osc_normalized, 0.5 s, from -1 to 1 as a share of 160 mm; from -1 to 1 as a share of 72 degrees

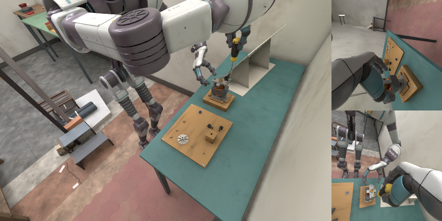R 603 186 1167, 11 -8 -99, -82 55 -13, 24, tips 21 37 153, 34 81 155, 9 81 154. L 492 201 937, 74 0 -67, -1 100 -1, 80, tips 21 -8 153, 30 -108 155, 6 -108 154. Base. Camera 802 -479 1524, -48 45 -76, 78 62 -12

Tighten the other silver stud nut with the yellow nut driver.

[0.000, 0.000, 0.000, 0.000, 0.000, 0.000, 0.85, -0.007, 0.000, 0.000, 0.000, 0.000, 0.000, 0.000, 0.000, 0.000, 0.149, -0.068, -0.102, 0.012, -0.008, -0.006, -0.34, 0.000, 0.000, 0.000, 0.000, 0.000, 0.000, 0.000, 0.000, 0.000, 0.000, 0.000, 0.000]
